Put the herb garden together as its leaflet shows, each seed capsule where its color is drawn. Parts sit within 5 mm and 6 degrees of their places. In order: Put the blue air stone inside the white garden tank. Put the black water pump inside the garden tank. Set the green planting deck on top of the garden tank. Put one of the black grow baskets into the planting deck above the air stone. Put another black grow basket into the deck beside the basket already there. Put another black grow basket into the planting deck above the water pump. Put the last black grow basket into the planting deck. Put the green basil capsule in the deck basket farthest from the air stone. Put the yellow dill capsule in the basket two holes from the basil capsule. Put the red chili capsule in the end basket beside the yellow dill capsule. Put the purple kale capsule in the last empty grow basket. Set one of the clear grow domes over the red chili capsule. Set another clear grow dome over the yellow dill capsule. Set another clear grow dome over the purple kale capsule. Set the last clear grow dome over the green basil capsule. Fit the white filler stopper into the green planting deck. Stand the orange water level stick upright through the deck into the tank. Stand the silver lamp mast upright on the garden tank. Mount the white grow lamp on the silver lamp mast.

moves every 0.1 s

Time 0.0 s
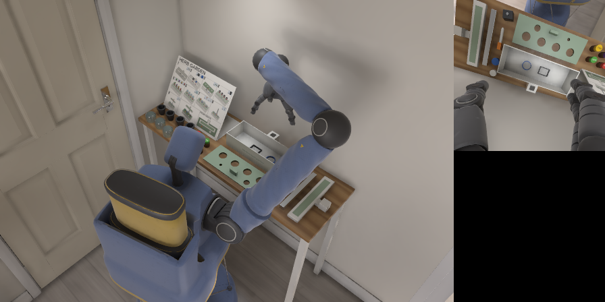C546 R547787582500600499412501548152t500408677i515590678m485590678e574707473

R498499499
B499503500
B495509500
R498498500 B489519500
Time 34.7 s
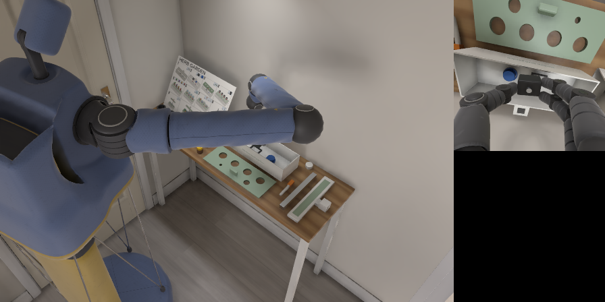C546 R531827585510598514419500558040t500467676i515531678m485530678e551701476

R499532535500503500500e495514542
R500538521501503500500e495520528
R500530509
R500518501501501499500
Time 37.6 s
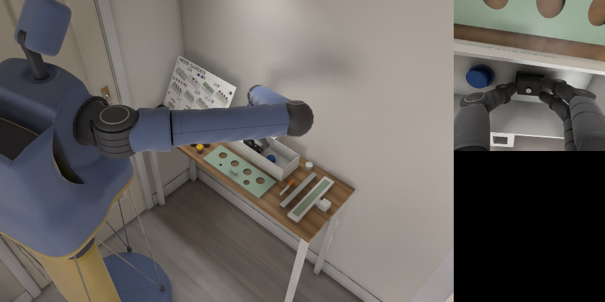C546 R531850596510599514422499563042t500466677i515531678m485530679e549712492

Rt500496500i500505500m500504500
Rt500495500i500505500m500507500
Rt500497500m500505500
hold
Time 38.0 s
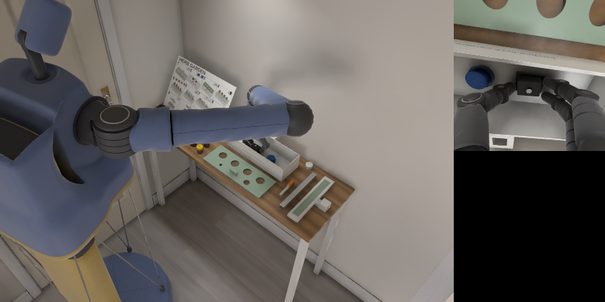C546 R531851596510599514422499563052t500461677i515536678m485536679e549712493

hold
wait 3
R499494500
R499486499
R499477499499497499500t500509499i500492500m500490499e501489498
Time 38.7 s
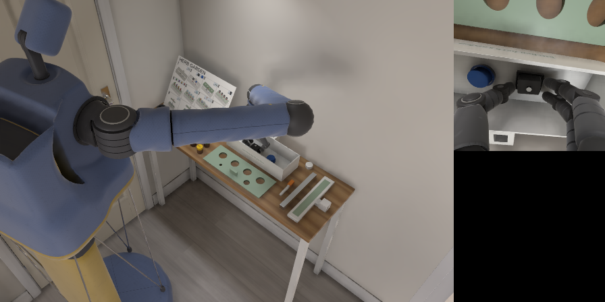C546 R531849596510599514422499563053t500461677i515537678m485537679e549711492

R498470499498491499500t500513499i500488500m500487499e501482499
R497467498497486499500t500502500i500499500m500498500
R496466496497483499500t500504499i500497499m500497499
R494467492496482499500t500503500i500497500m500497500
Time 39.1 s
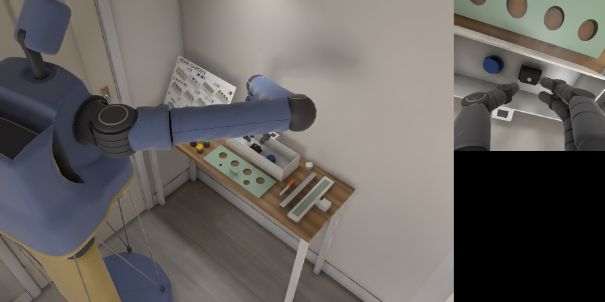C546 R530836595509599512412502548040t500468677i515531678m485530678e550703490

R491469489496481499500t500504499i500496499m500496499
R489474486496481499500t500506499i500495499m500495499
R487480482496482499500t500509497i500493498m500493498e501489491
R485485479497482499500t500499501i500501501m500501501e501490489
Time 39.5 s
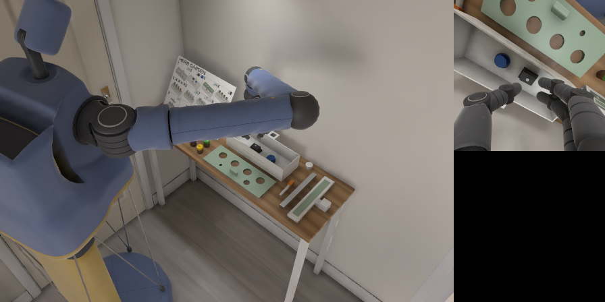C546 R526825589507599510403505522027t500475675i515525677m485524677e550697486

R483492476497482500500t500501500i500499500m500499500e502495486
R482497475497481500500t500497502i500501501m500502501e502500486
R482502475497481500500t500502500i500499500m500499500e501500490
R481507475497481500500t500505499i500496499m500496499
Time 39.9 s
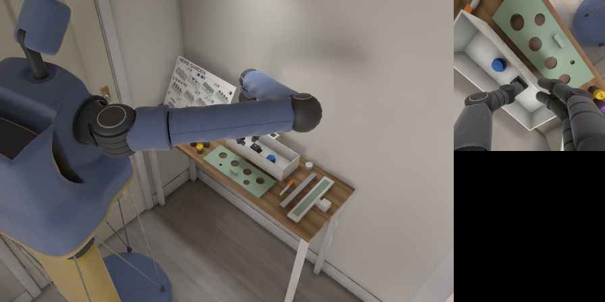C546 R519824579505600507400506495027t500475676i515525677m485524677e551695480

R481507475497482500500t500499501i500501501m500501501
R482509475497482500500i500500501m500501501
R483511476497481500500t500496501
R483513477497481501500
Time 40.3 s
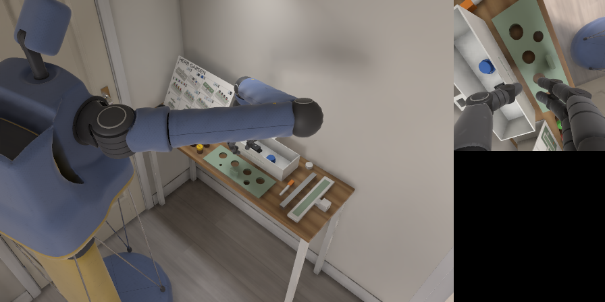C546 R512828569504600505406505468027t500475677i515524678m485524678e551697476

R483514477497482501500
R484515478498482501500e501506494
R486515480498481501500e500505495
R488516483498482501500
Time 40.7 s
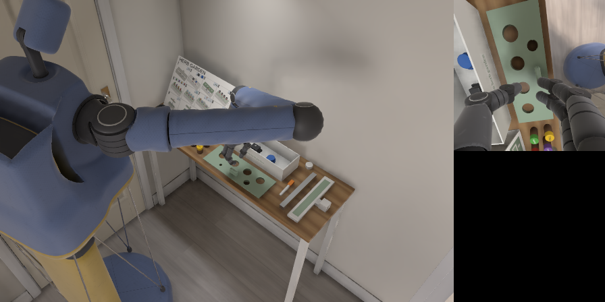C546 R506835560501600502418502443028t500474676i515524678m485524678e551699474

R490516486498484501500
R493510491499488501500
R496507495499492500500
R497503498500496500500
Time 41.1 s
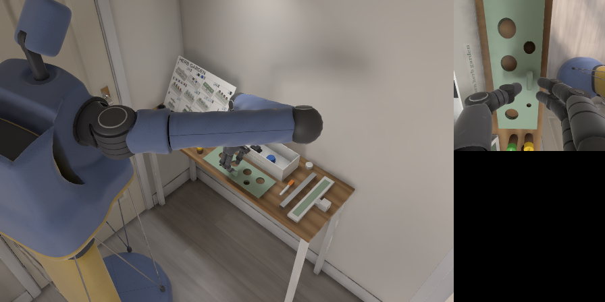C546 R503841556500600500430500429028t500474676i515524678m485524678e551702474

R498500500500498500500
hold
R499499500
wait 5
R498498500
hold
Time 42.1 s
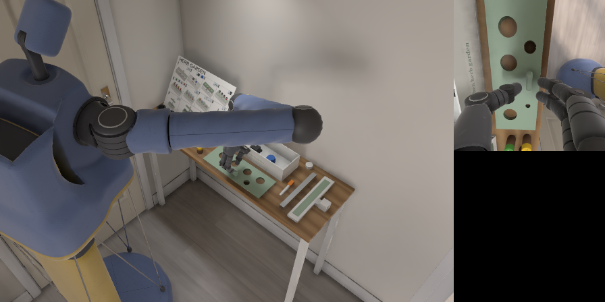C546 R503841556500600500431500428028t500474676i515524678m485524678e551702475

hold
hold
R500504500
R500509500
R500515500500499500500
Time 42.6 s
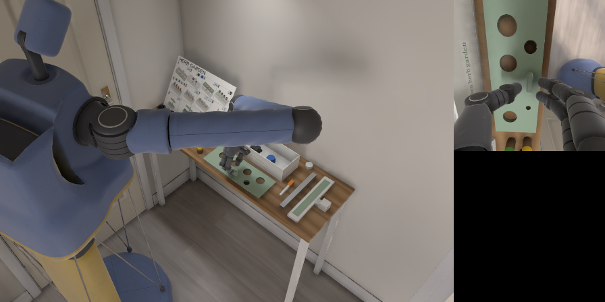C546 R503844556500600500431500428028t500474676i515524678m485524678e551703475

R500518500t500504500i500495500m500495500e500506505
R500516499t500505500e499507504
R499511500i500495500m500494500e499506503
R498506499t500505500i500494500m500494500
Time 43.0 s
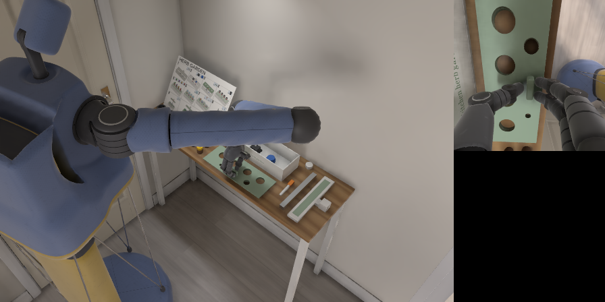C546 R503851556500600500432499427018t500478676i515519678m485519678e551706478

Rt500505500i500495500m500494500
Rt500505500i500494500m500494500
Rt500505500i500494499m500500499
R499499499t500505498i500495498m500495498
Rt500516492i500487494m500486494
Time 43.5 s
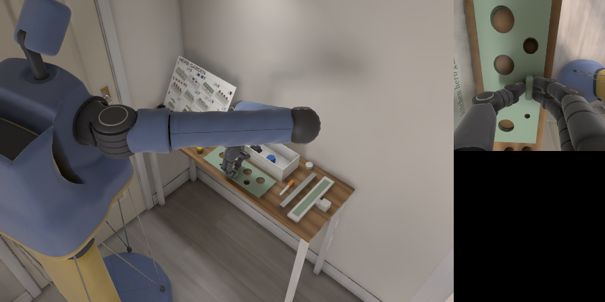C546 R503851556500600500432500427011t500482677i515515679m485516678e551706478

Rt500526486i500479490m500477490
Rt500529484i500476489m500476489
R499494500m500476489
R499487500
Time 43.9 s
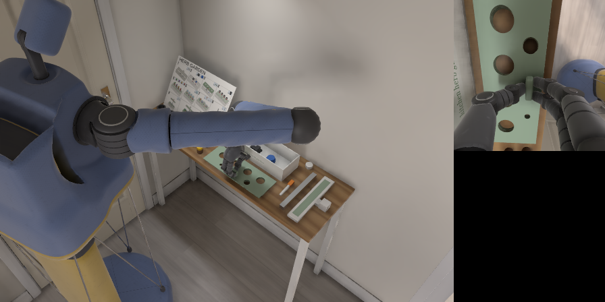C546 R503851556499600500432500427008t500484676i515514678m485514678e551706478

R499475500
R499461500
R500450501
R501446503500501499500e501477485
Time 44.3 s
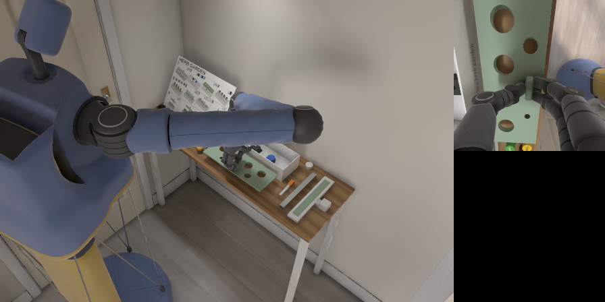C546 R504837556499600500432500427008t500484676i515514678m485514678e551701473

R504446505e500477488
R508447510e500477490
R515455515500500499500e499481495
R523467522e499486502
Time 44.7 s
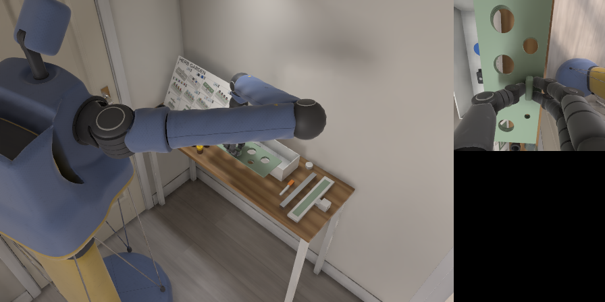C546 R508816560500600501431501428007t500484676i515514678m485514678e551691469

R528487526e499494510
R532506530e499500517
R529519527501501499500
R523522521
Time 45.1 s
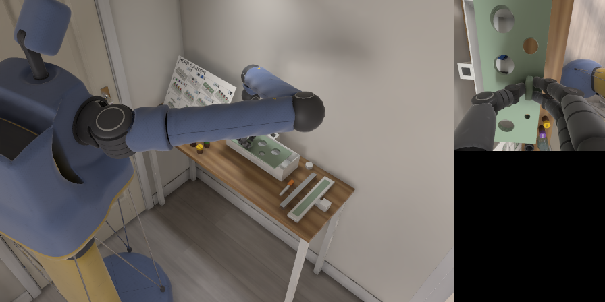C546 R521818571500600500431500428008t500484676i515514678m485514678e551690476

R514517514
R507511507
R501504502
R499501500
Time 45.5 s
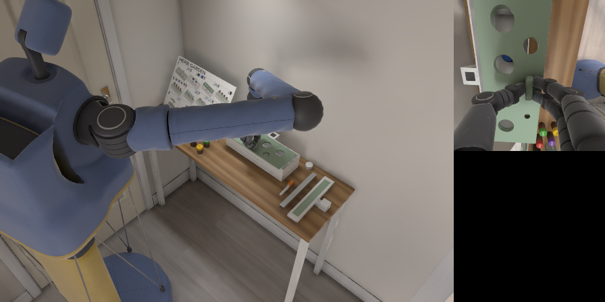C546 R526824575500600501430501428008t500484676i515514678m485514678e551693479

hold
hold
hold
R498498499
R498498499
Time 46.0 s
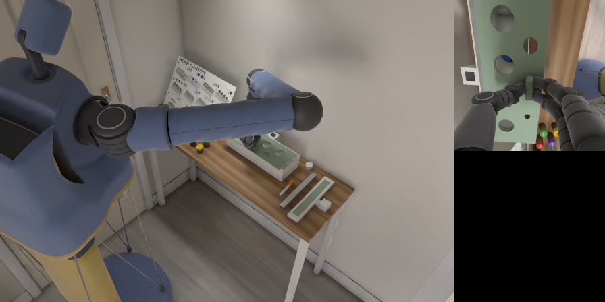C546 R526824575501600501430501428008t500484676i515514678m485514678e551693479

hold
hold
R504499506
R510501512
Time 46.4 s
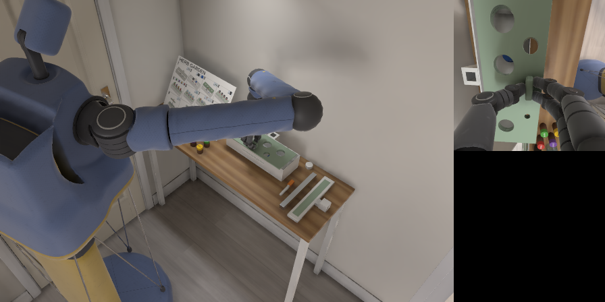C546 R527825577501600501430501428008t500484676i515514678m485514678e551693480

R513507516501500499500
R512513515
R507514509e499506510
R502510503e499503507
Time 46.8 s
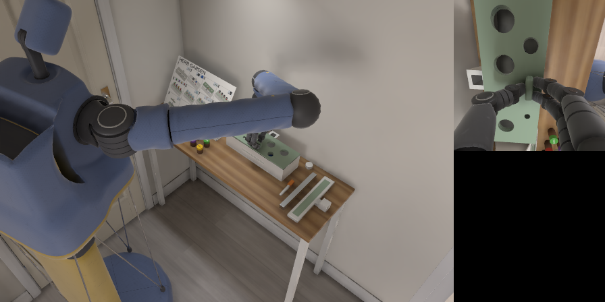C546 R532830582501600501430502428008t500484676i515514678m485514677e550695485

R499503500e500503501
R498502498e500505500
R499503498t500529484m500478490
hold
hold
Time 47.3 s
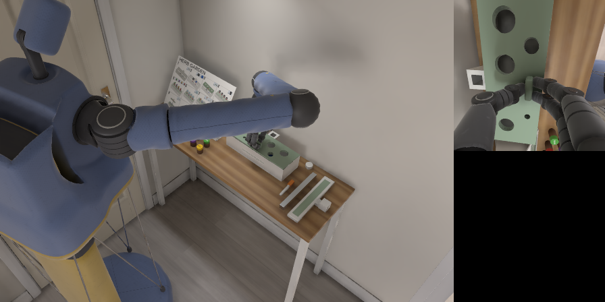C546 R532831582501600502430502428007t500484676i515514677m485513677e550695485

R499503499
R500503500500499500500
hold
hold
R498500499
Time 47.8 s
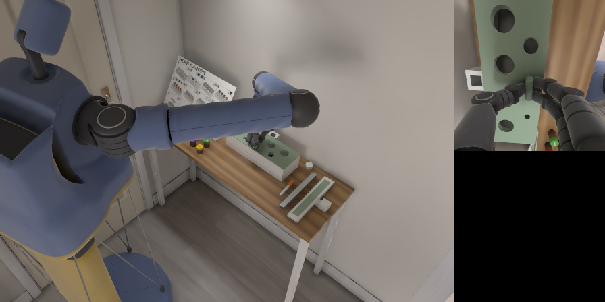C546 R532832582501600501431502428007t500484675i515514678m485514677e550696486

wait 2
R498499499t500515494i500488496m500488496
Rt500501500i500499500m500499500
Rt500499500i500501500m500501500
Rt500498500i500503500m500503500
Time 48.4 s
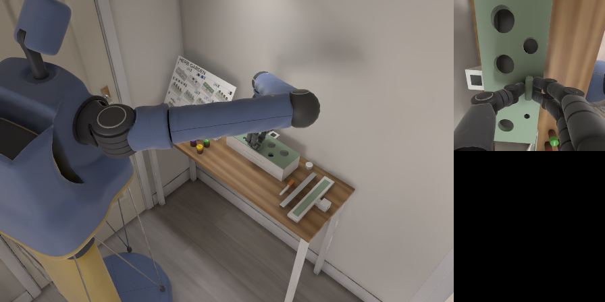C546 R532832582501600502431502428011t500482676i515515678m485515678e550696486

Rt500497499i500504499m500504499
Rt500495500i500507500m500506500
Rt500494500m500506500
Rt500497501
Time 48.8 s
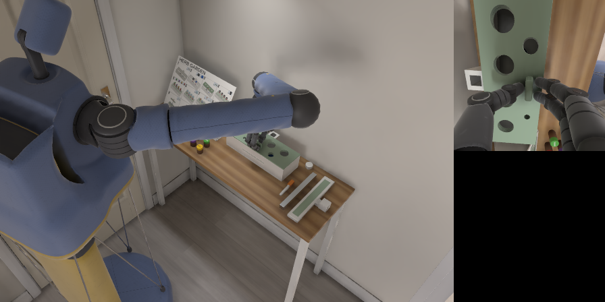C546 R532832582501600502431502428021t500477676i515521678m485520678e550696486

hold
hold
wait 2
R499494499
R498486499
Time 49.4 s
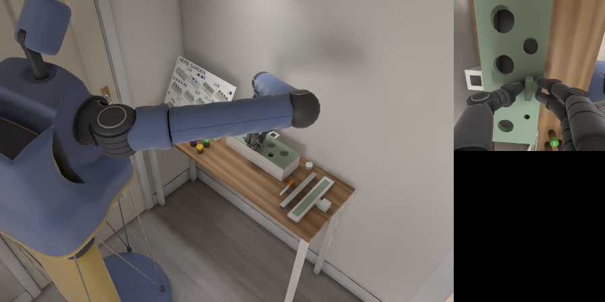C546 R532831582501600502431502428024t500476677i515522678m485523678e550696485

R493482502500502500500t500491500i500508500m500508500
R485483508500506500500t500483500i500517500m500517500
R472488515500510500500
R460494522500512501500e494499531
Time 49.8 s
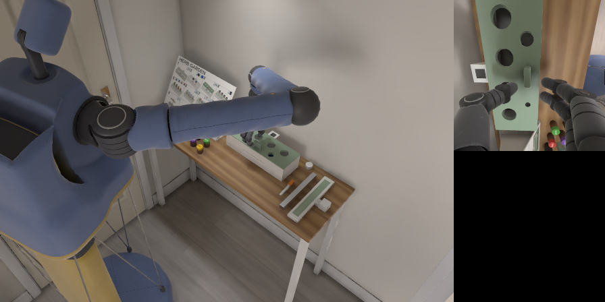C546 R526825585501600502425502433050t500463677i515535678m485535678e550694488

R452499527499513501500
R450500528499513500500
R449502527500513500500
R451504526500513501500e487508541
